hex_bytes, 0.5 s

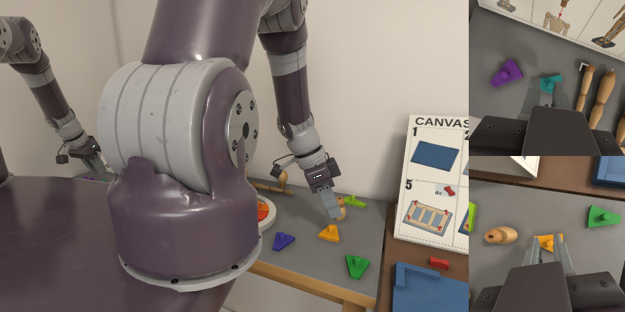R 222 315 596, 42 91 -7, -17 0 -98, 23. L -476 317 924, 16 89 43, 94 0 -34, 22. Base. Camera 383, -1 29 96, 100 2 0

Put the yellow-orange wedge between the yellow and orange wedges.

7F27FE81A800800800C22800800800800800800C2F800800800
